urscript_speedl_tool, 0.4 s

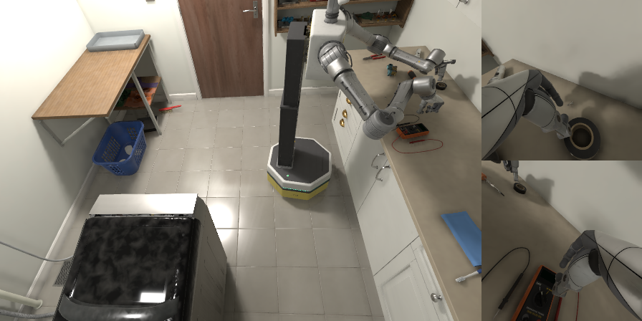R 894 987 1056, 0 100 0, 99 0 14, 4, tips 17 36 122, 19 65 124, 7 47 80, -11 43 71. L 1225 1086 1476, 31 93 -22, -59 0 -81, 8, tips 17 -33 123, 18 -68 124, 7 -47 80, -11 -43 71. Base. Camera 2017, -7 78 63, 100 9 0

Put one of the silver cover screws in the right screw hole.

speedl(in_tool([0.001, 0.000, 0.000, 0.00, 0.00, 0.00]), a=5) # right
rq_move(246) # right
set_thumb([0.000, 0.000, 0.000]) # right
set_index([0.000, 0.000, 0.000]) # right
set_middle([0.000, 0.000, 0.000]) # right
set_ring([0.000, 0.000, 0.000]) # right
speedl(in_tool([-0.021, -0.067, 0.014, 0.00, 0.00, 0.00]), a=5) # left
rq_move(236) # left
set_thumb([0.000, 0.000, 0.000]) # left
set_index([0.000, 0.000, 0.000]) # left
set_middle([0.000, 0.000, 0.000]) # left
set_ring([0.000, 0.000, 0.000]) # left
set_base([0.000, 0.000, 0.000])
